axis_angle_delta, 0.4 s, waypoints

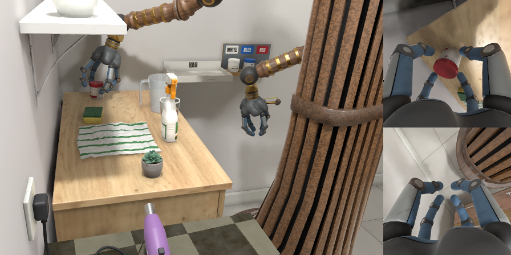R 333 -73 689, -4 -30 -95, 6 95 -30, 33, tips 0 -27 179, 26 0 179, 0 26 179, -26 0 179. L 693 564 874, 5 38 -92, 9 -92 -37, 85, tips 0 52 179, 53 0 179, 0 -53 179, -53 0 179. Base. Camera -726 1014 1319, 76 -51 -39, -54 -84 6

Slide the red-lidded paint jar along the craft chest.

right position: 0.0 0.0 0.0; gripper: 3.3; thumb: 0.0 -0.1 -0.1; index: 0.0 0.0 0.0; middle: 0.0 0.0 0.0; ring: 0.0 0.0 0.0
left position: 0.0 0.0 -0.4; rotation: 0.00 -0.97 -0.23 0.3; thumb: 0.0 0.0 0.0; index: 0.0 0.0 0.0; middle: 0.0 0.0 0.0; ring: 0.0 0.0 0.0
